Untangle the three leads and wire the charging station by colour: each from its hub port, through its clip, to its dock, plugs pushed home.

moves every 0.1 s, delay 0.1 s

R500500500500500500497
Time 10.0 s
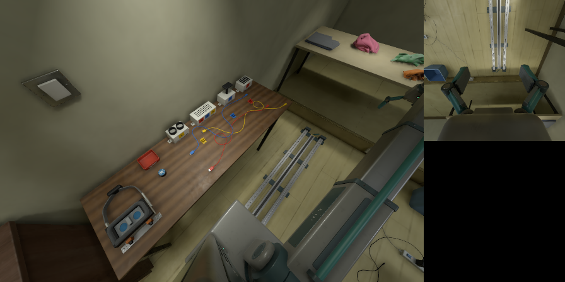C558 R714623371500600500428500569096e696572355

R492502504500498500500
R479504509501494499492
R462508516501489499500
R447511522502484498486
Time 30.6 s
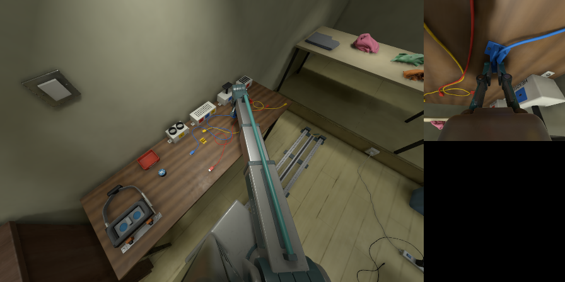C558 R542685430508597523406500534012e539628392

R501500499505503498500
R501500499509506496500
R500500499513508494500
R500500499514508493500
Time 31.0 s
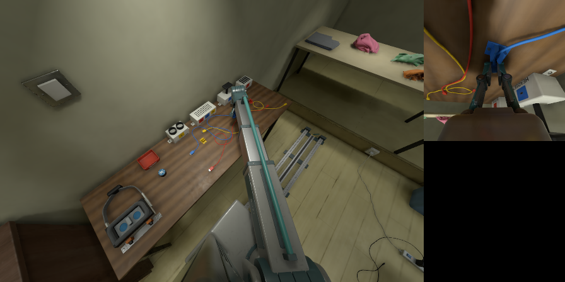C558 R542684430511595529408500538012e538629390

R500500499514508493500
R500500499513508494500
R500499500509506495500
R500500500
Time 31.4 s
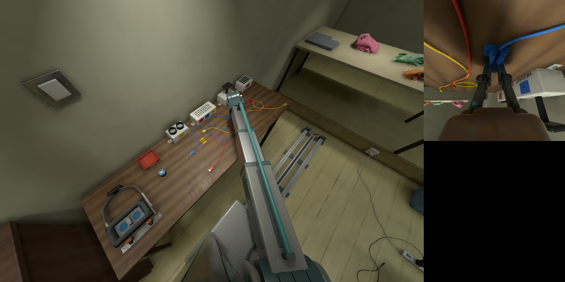C558 R542684430522588542412499547012e533632382

hold
hold
hold
R510501510500505500500
R521501519499510501500
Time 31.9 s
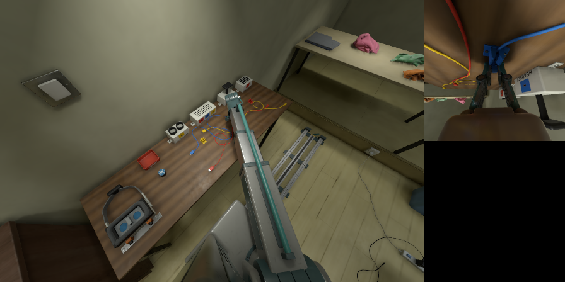C558 R542684430524587544413500548012e531633380

R530501528499514501500
R534500531499515501500
R535498531499512501500
R536495531497507502500
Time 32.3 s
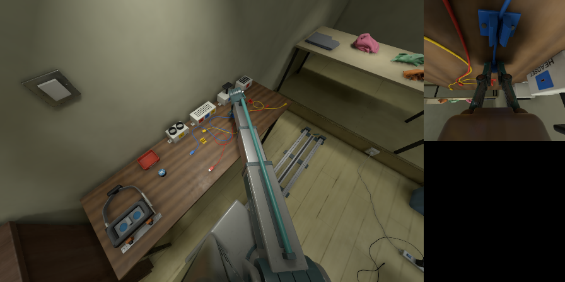C558 R552684439529588538421500561012e536633390

R539489532494493504500
R544484534491479505500
R551482536490467506500
R556483538490462505500
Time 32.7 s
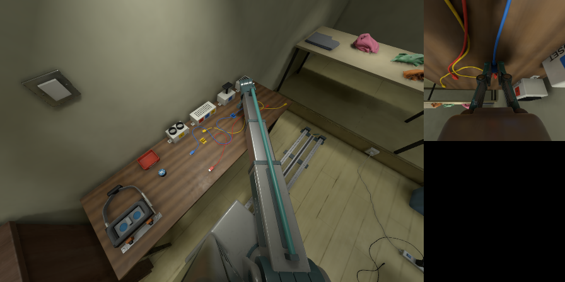C558 R565681450522592534415501553012e549628404

R560485540491461504500
R558487538492460502500
R541490529493460501500
R517493515494460500500
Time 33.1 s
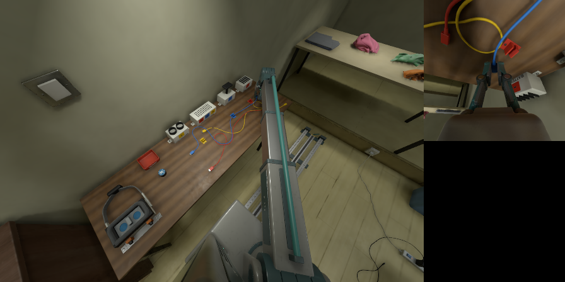C558 R585676464503596529400500510012e576622420

R481498495496463499500
R453501479498466499500
R435503469500469499500
R430504465500470500500
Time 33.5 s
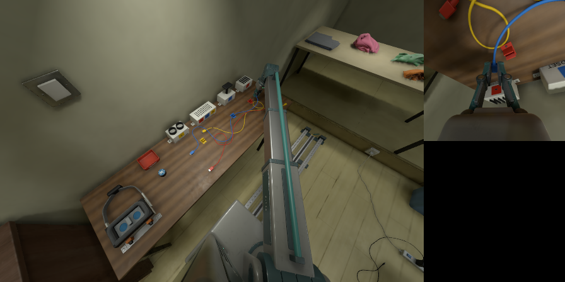C558 R578675462492597523406500467012e581619425

R430505465500471501500
R432504468499472501500
R439504477500477500500
R448503489500482500500
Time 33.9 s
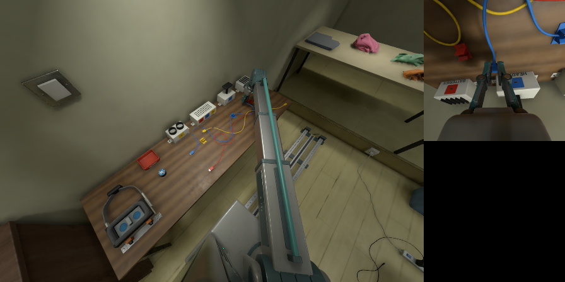C558 R555676450485597519422500437012e564621415

R461503503
R471503513499495501500
R483502513
hold
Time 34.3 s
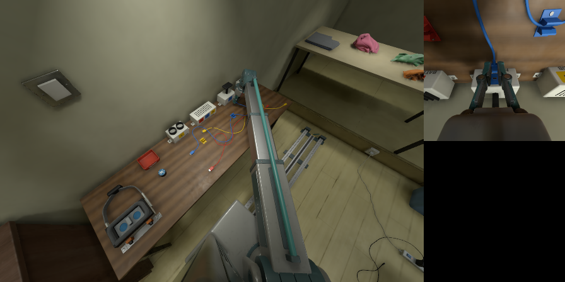C558 R541677450482597517431500428012e552622415

hold
hold
R498500503
R495500506
R493500508
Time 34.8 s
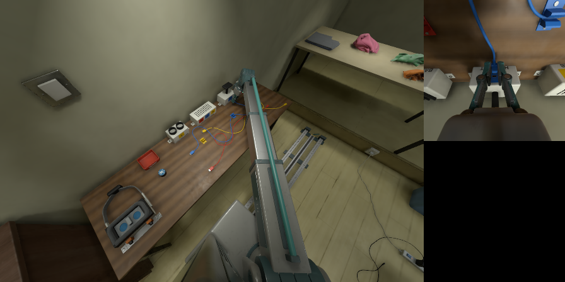C558 R540677452482597517431499428012e550622417

R493500508
R493500508
R492501508
R491501509501500500500
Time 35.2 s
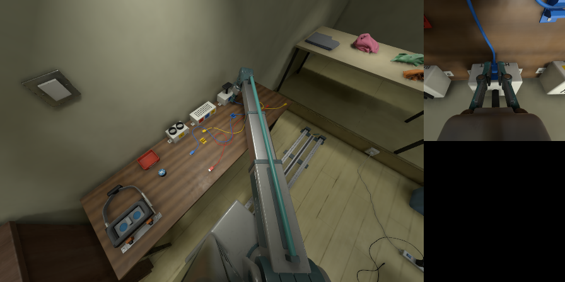C558 R538677454482597516431499428012e548622420

R490502510
R490502510
hold
hold
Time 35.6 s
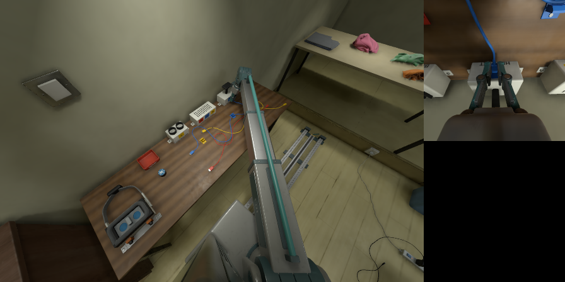C557 R537677456483597516431500428012e546622422

R495502505
R498502502
R500502500
R502502498
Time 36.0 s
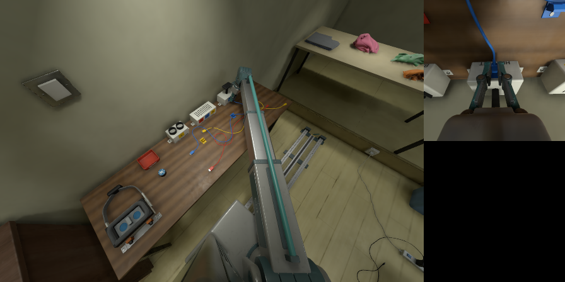C558 R537677455483597517431500428012e547622421

hold
hold
R500500500500500500500
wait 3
R501500500500500500510
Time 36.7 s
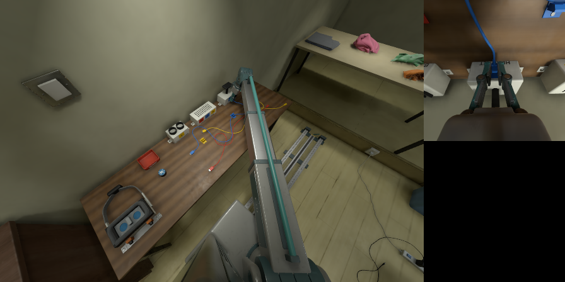C558 R537677455482597518431500428012e548622420

hold
hold
hold
R499499500
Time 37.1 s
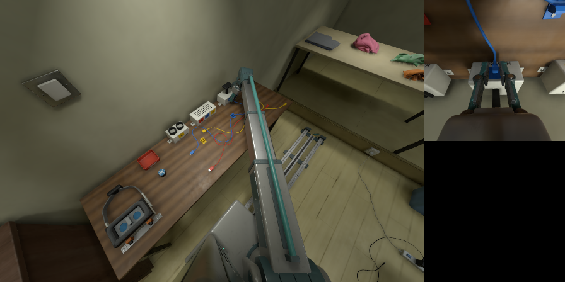C558 R538677455482597518431500428022e548622420

R501488497
R503475493499500500500
R495469478499493500500
R482472461500485500500
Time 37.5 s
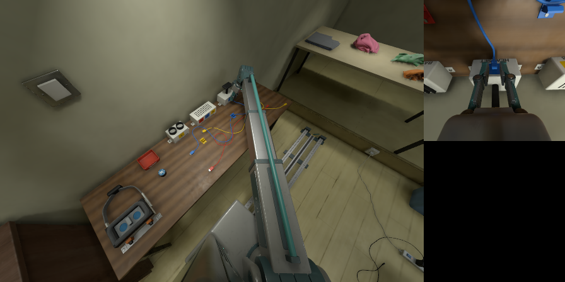C558 R538672454482597517431500428022e548619419

R468483445500477500500
R459492437500473499500
R456499434500470499500
R455501433500470500503
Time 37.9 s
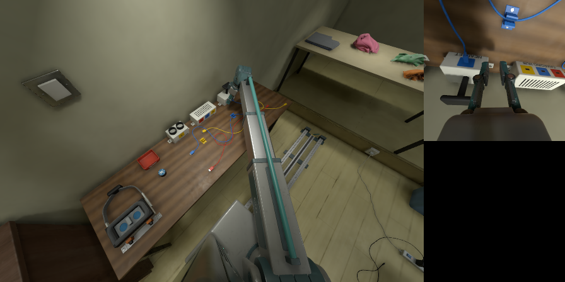C558 R528667435479597512452500412022e543612406

R455500432500470500500
R455500432499470501500
R455501433499470500500
R455501434499470500500
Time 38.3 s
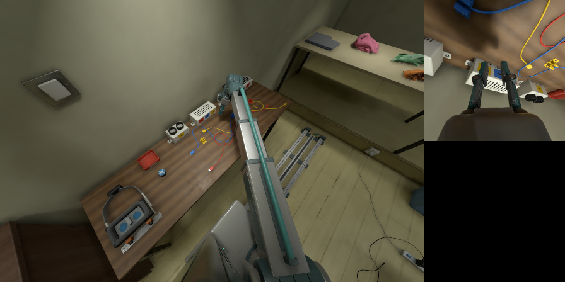C558 R513667412476597504486501401025e531613387

R455501434500470500500
R455500433500470500500
R455501433499470501500
R455501433499470500500
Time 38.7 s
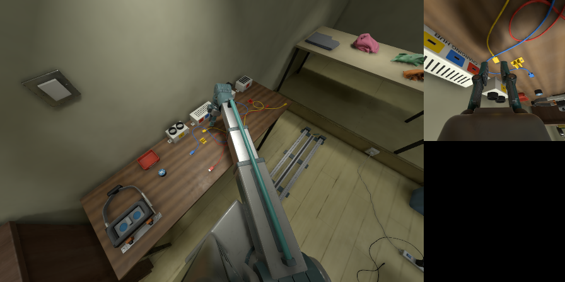C558 R497667389476597495522501402025e518613369

R456501433499470500500
R456500433500470500503
R457501435500471501500
R460504439499472501500
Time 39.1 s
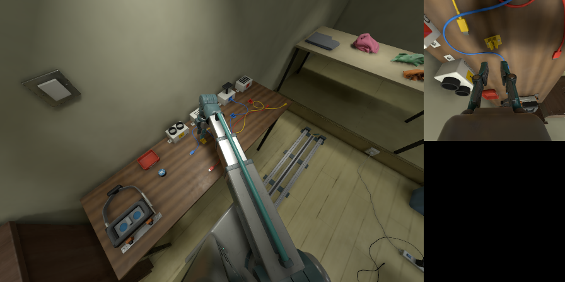C558 R482667365480597487555500417025e504613352

R470513456499480500500
R483521475499489500500
R494520491
R499513498
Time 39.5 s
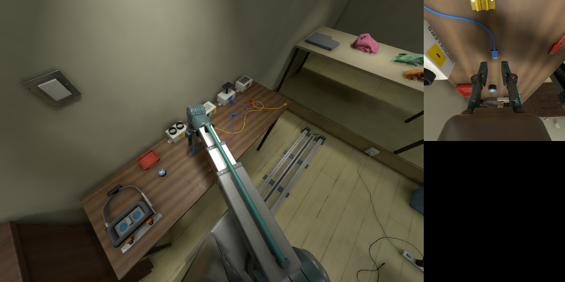C558 R473672351483597482572500431028e494616339

hold
R500501500
R500500500
hold
R499508499500499500500
R499517498500497500500
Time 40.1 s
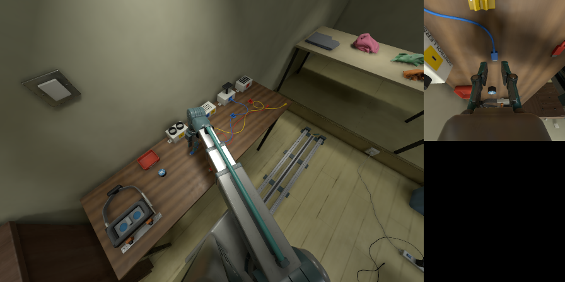C558 R473674351483597482572500431028e493619338

R498523498
R499522498500498500500
R499520499
R500518499
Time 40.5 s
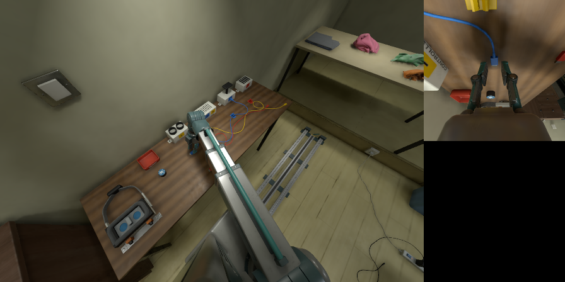C558 R472680350483597481574500433028e493624338

R500512500
R500507500
hold
R500500500500500500472
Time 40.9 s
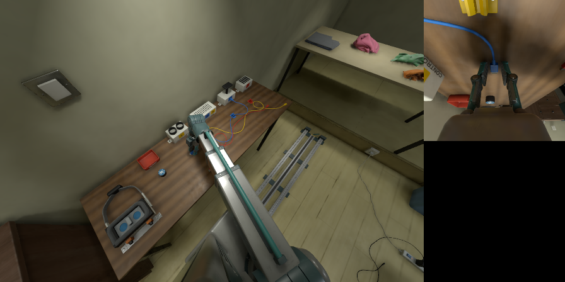C558 R472685350483597481574500433028e493628338

hold
hold
hold
hold
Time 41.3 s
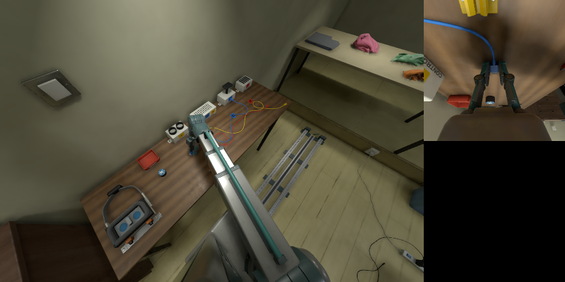C558 R472685350483597481574500433016e493628338

hold
hold
hold
R501485502
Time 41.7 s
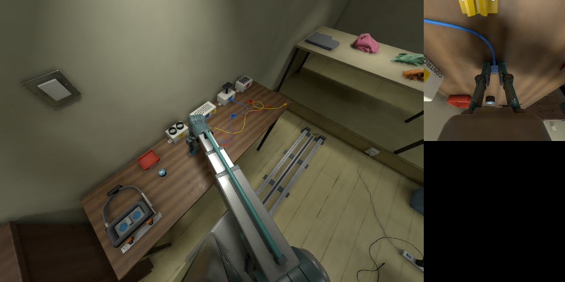C558 R472685350483597481574500433016e493628338

R504471506
R517462520
R531464536
R543469550500501500500
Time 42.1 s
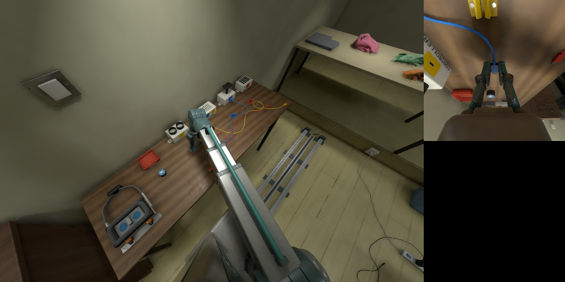C558 R475676354484597482574500433016e494622340

R547472556
R549474558500501500500
R549474558500501500500
R550474558
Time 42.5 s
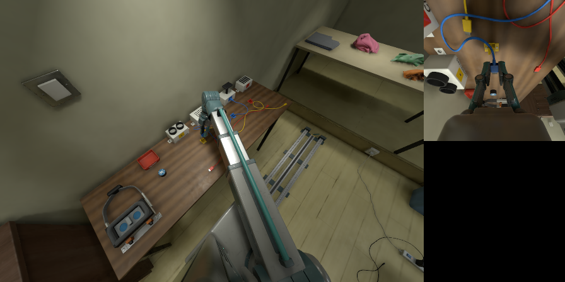C558 R491666373483597481573500432016e506613357

R550474558501502499500
R550475558
R549474558
R549474559500501500500
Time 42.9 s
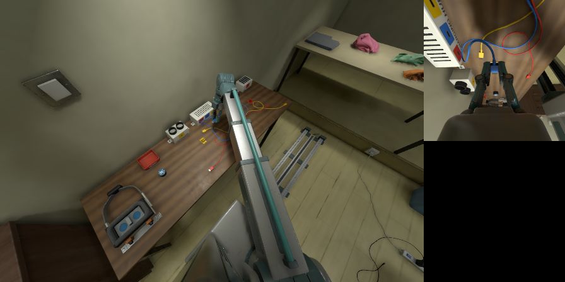C558 R508657393483597482572500431016e520605376

R549474558
R549474558500501500500
R550474558
R550474558500502499500
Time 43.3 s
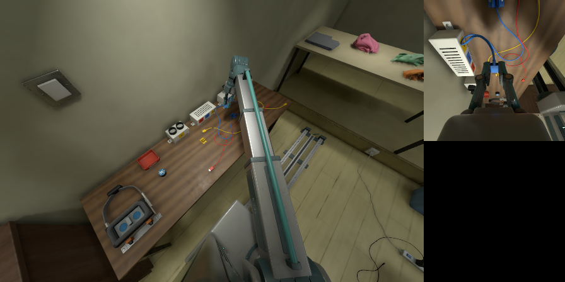C558 R524648413482597482572500430016e534597396

R548476557500503500500
R538484548500510500500
R524495535501518500500
R503510513501528499500
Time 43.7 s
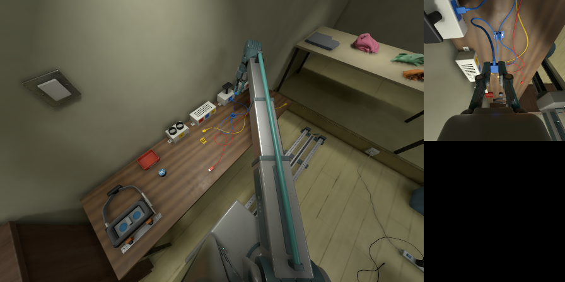C558 R539641432481597483567500425016e549590415

R484522492500536499500
R469531476500541500500
R461536467500543500500
R459539464500544500500
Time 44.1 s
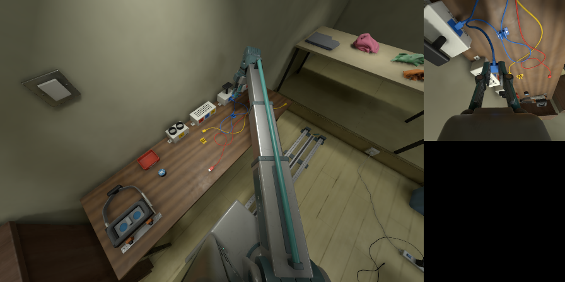C558 R534648430477597492530500405016e549595412

R457540463500543500500
R457539463501543500500
R457539463500543500500
R459538463500543500500
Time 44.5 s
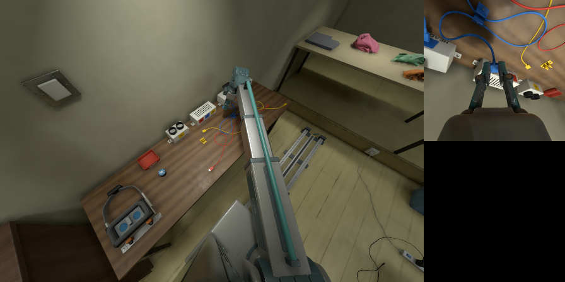C558 R520662417476597505480500402016e537607392

R460537465500541501500
R464531474500535501500
R469524485500526501500
R474515500500516500500
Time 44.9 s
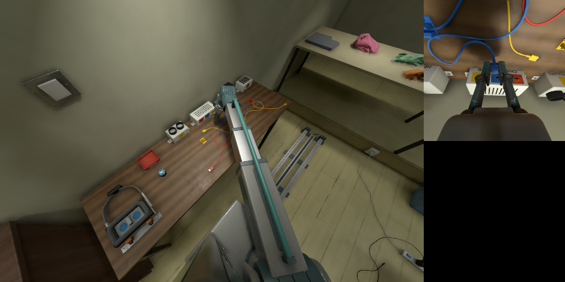C558 R507674406481597515438500421016e524618374

R478509509
R485504511
hold
R498500502
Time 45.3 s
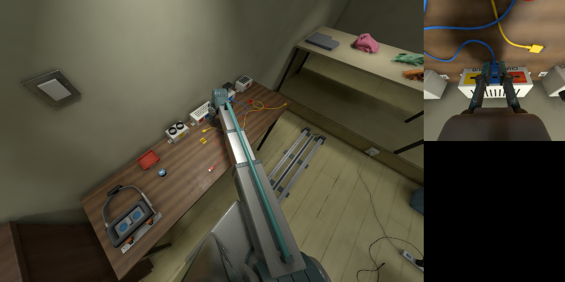C558 R500677408482597517431500428016e515622373

hold
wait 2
R498500503
R495500506
R493500508
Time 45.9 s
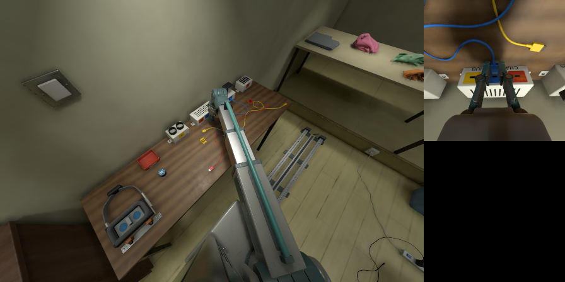C558 R499677408482597517431500428016e515622374

R492500508
R492500507
R492500507
R491501508
